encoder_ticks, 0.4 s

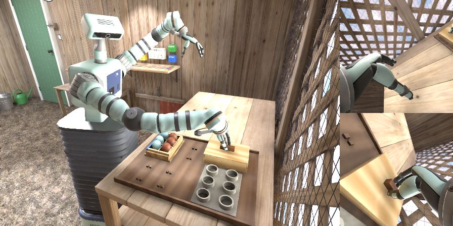R joints 69 41 -28 43 107 -81 -58, 711 -266 71, 33 -9 -94, 26 96 0, 14, tips 13 24 105, 18 50 106, 3 51 106. L joints 127 56 -79 91 123 -105 97, 544 110 388, 0 0 -100, -100 0 0, 81, tips 13 10 103, 18 -89 104, 3 -90 105. Torso joints 238. Base. Camera 580 -972 550, -14 90 -42, 99 14 -2
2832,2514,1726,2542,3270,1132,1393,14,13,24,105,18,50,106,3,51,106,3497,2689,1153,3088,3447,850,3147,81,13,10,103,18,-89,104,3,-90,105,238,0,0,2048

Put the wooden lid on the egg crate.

2834,2516,1726,2542,3271,1129,1394,0,14,34,102,18,46,104,3,47,105,3498,2690,1153,3089,3448,849,3147,81,13,10,103,18,-89,104,3,-90,105,238,0,0,2048
